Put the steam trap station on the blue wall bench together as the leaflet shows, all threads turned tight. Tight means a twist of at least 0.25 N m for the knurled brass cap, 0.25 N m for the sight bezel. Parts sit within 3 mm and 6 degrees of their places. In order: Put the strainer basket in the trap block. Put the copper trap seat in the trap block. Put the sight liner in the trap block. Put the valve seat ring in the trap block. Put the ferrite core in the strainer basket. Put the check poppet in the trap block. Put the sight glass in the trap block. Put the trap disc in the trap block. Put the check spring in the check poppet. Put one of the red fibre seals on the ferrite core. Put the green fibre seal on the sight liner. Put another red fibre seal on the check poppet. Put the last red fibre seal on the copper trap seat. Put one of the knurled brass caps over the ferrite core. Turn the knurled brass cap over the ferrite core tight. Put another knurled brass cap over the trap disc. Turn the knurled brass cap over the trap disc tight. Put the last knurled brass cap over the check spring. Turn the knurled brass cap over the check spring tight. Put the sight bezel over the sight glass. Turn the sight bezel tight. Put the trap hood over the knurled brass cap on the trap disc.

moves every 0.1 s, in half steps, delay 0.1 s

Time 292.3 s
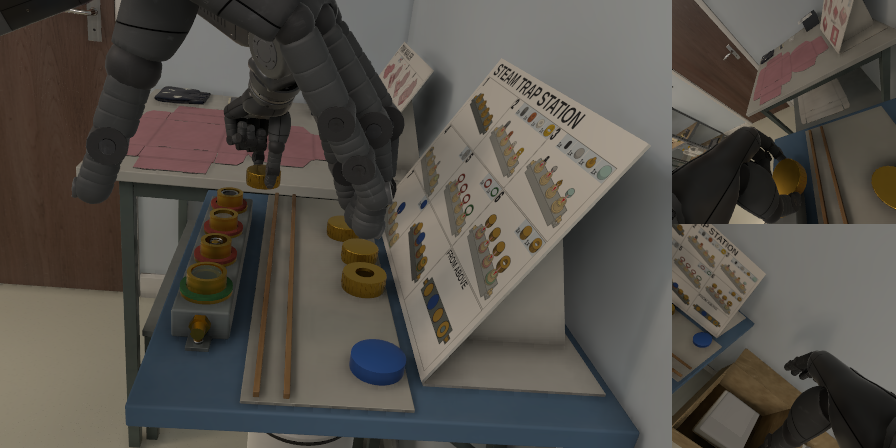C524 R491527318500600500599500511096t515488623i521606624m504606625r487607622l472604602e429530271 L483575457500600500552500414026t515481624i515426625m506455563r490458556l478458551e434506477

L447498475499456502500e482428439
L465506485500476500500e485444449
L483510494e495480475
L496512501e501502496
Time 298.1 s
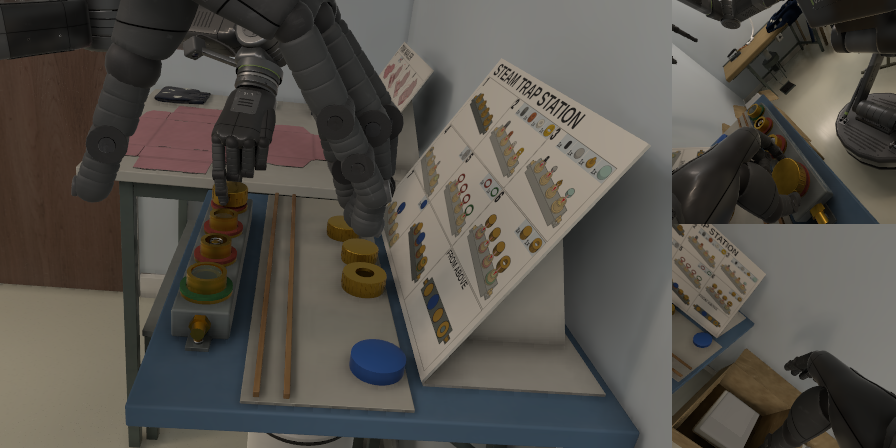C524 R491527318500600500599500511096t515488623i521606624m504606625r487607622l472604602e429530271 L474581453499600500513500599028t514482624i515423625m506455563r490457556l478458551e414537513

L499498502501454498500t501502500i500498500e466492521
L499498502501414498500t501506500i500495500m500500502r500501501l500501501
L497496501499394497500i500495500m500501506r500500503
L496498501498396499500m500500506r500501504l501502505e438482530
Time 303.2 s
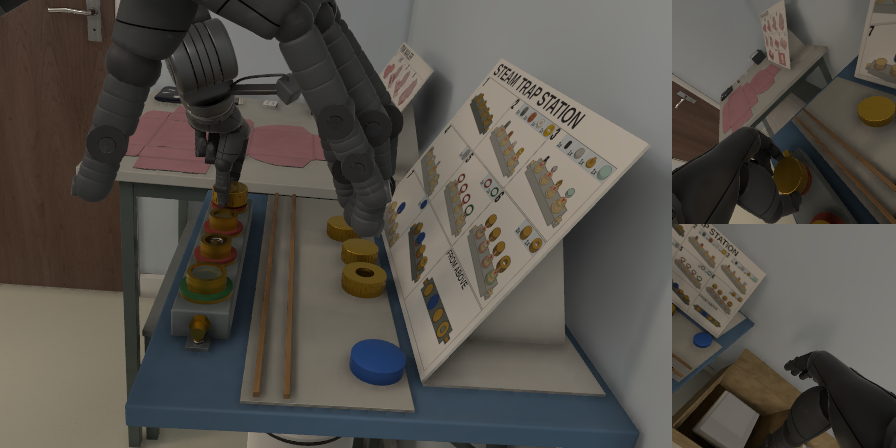C524 R491527318500600500599500511096t515488623i521606624m504606625r487607622l472604602e429530271 L474581452499600500469499405026t515481624i514425625m506456567r490460559l479460554e425500487

L499498497499620497500
L497500497498620499500m500500497r500499498l500499498e428546601
L497500497498618499500
L497500497498616499500
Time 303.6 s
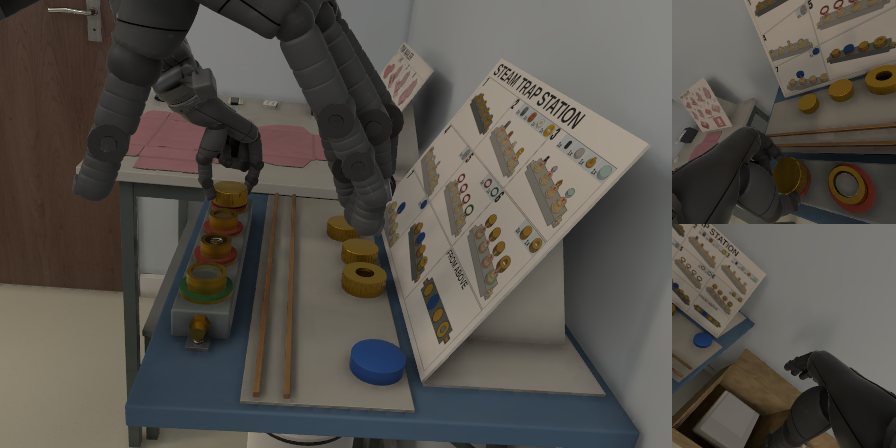C524 R491527318500600500599500511096t515488623i521606624m504606625r487607622l472604602e429530271 L474581453499600500410499457025t514481624i514425625m507456563r490459557l478459552e412509506

L495500496498612499500t503484497m500499499r499499499l500499499
L495498496498602499500
L495500496498592499500
L495500496498584499500r500498499
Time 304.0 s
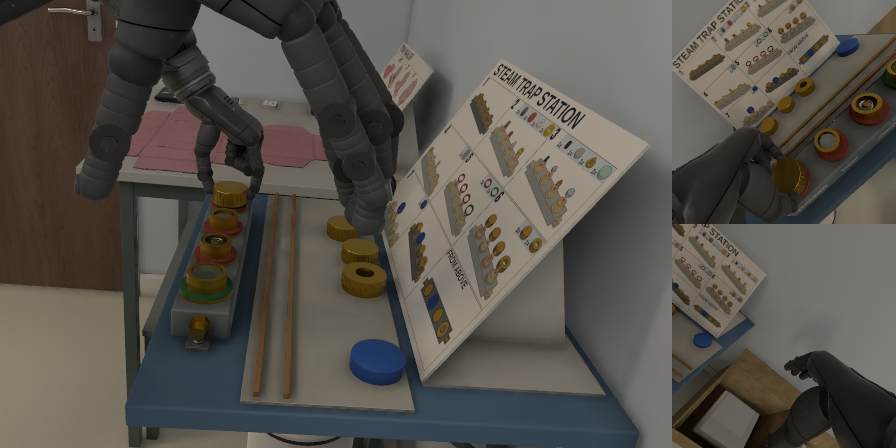C524 R492527318500600500599500511096t515488623i521606624m504606625r487607622l472604602e429530271 L474581453500600501404499526026t514481624i514425625m506455563r490458556l478458551e399518517

L496498494498582499500e489538515
L496498494498580499500e503550511
L495500496497582501500e516566509
L495500496497588501500
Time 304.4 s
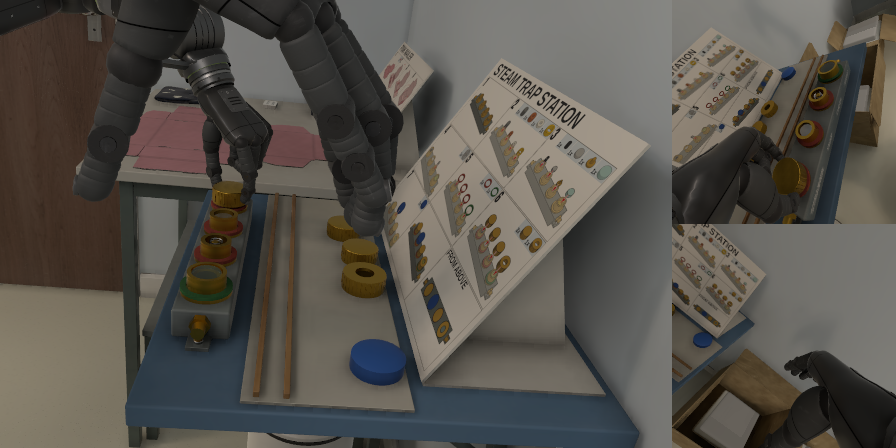C524 R491526318500600500599500511096t515488623i521606624m504606625r487607622l472604602e429530271 L475581453501600501432500573026t513481624i514425625m506455563r490457555l478458551e399527520

L495500496499596502500e546562488
L493500496499606502500
L492500498499614504500
L492498498497592503500
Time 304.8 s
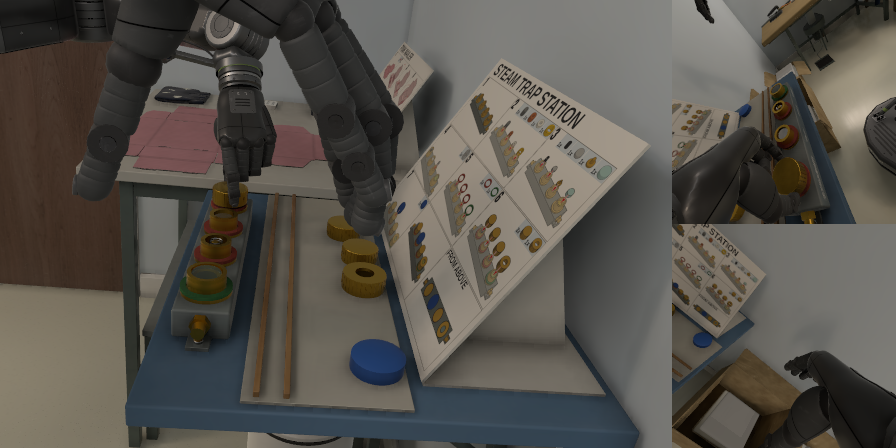C524 R491527318500600500599500511096t515488623i521606624m504606625r487607622l472604602e429530271 L475581452501600501495499600026t513481624i514425625m506455563r490457555l478458551e410536516

L492498498497550501500
L492498498499514502500
hold
hold
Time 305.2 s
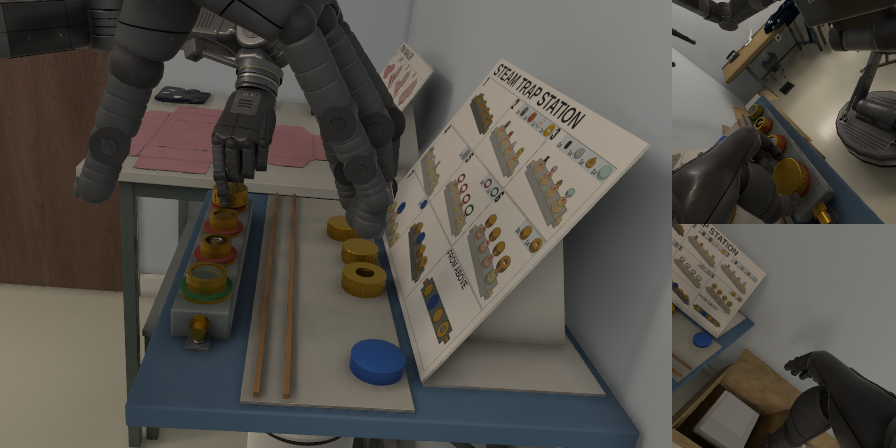C524 R491526318500600500599500511096t515488623i521606624m504606625r487607622l472604602e429530270 L475581452501600500517500599027t513482624i514426625m506455563r490457555l478458551e414537513

L497498501500500500500
hold
hold
L496498501
L497498501500500500500
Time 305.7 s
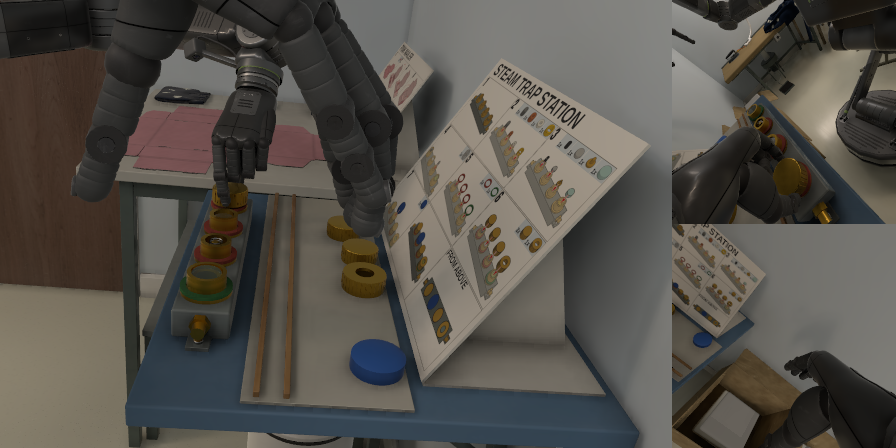C524 R491527318500600500599500511096t515488623i521606624m504606625r487607622l472604602e429530271 L475581452502600500517500599026t514482624i514426625m506455563r490457555l478458551e415537513

hold
hold
hold
L497498501500500500500
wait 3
Lt504482497i503518496
L496498501500498500500t502491499i502509499
L494498500499494504500t499500500i499500500
L492500499499492504500t500501500i500499500
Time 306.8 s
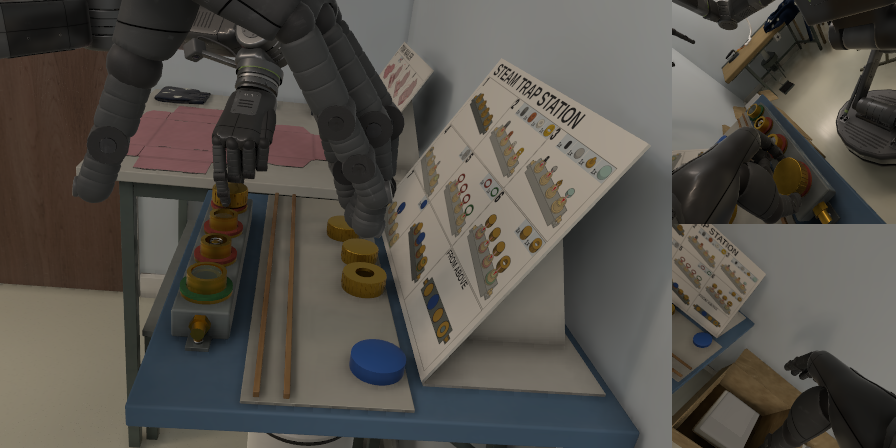C524 R491527318500600500599500511096t515488623i521606624m504606625r487607622l472604602e429530271 L475581452501600500515500599028t514483624i514425626m506455563r490457555l478458551e414537513

L492500499t501501500i500499500
L494498500500476500500t501501500i500498500
L497498501502436501500t501502500i500497500
L499498502500406500500t501506500i500494500m500501504r500502504l500501503
